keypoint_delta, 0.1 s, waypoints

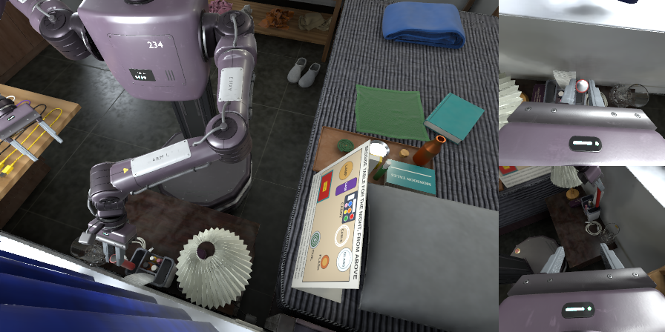R -602 618 437, 56 71 -43, -60 0 -80, 70. L -384 752 153, -17 82 -55, -95 0 30, 23. Base. Camera 973, -1 86 51, 100 1 0

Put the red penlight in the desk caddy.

R500500500500500499500500500 L498504500508500498492500502 B500500500
